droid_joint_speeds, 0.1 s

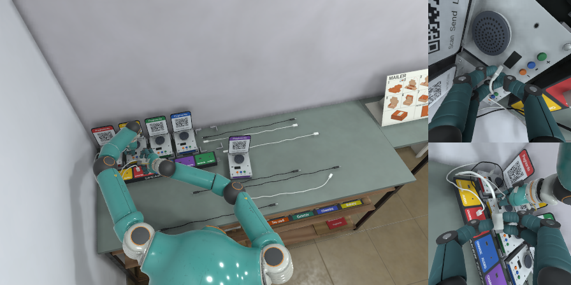R joints 101 -7 -60 62 -142 50 -103, 490 388 187, 45 71 -55, 76 1 64, 12, tips 0 -17 129, 12 12 131, -12 12 130. L joints 104 68 -110 57 -84 70 -114, 596 530 65, 2 35 -94, -59 -75 -30, 0, tips 0 2 143, 12 -12 147, -12 1 143. Torso joints 438. Base. Camera -234 -90 1388, 59 10 -80, 16 -99 -1

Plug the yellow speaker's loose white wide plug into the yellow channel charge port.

[0.00, 0.00, 0.00, 0.00, 0.00, 0.00, 0.00, 1.00, 0.000, 0.000, 0.000, 0.000, 0.000, 0.000, 0.000, 0.000, 0.000, 0.00, 0.00, 0.00, 0.00, 0.00, 0.00, 0.00, 1.00, 0.000, 0.000, 0.000, 0.000, 0.000, 0.000, 0.000, 0.000, 0.000, 0.000, 0.000, 0.000, 0.00]
